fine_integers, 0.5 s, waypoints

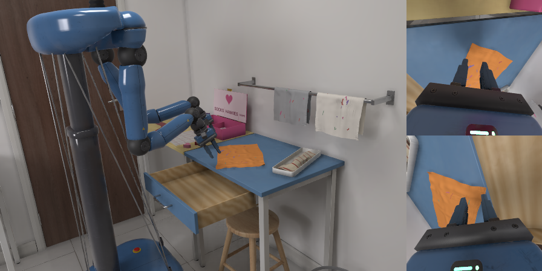R 446 -194 871, 38 -21 -90, -89 17 -42, 33. L 603 71 871, 37 -22 -90, 89 -19 41, 30. Base. Camera -377 -1503 1431, 48 83 -29, 85 -52 -7
44642,-19403,87125,-18170,22731,-6177,3294,60302,7114,87101,21354,16790,2135,2993,0,0,0

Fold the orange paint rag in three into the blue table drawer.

48233,-19831,89497,-22356,19941,-4829,3594,57945,3790,89419,18999,20816,1256,3493,-11,1,0
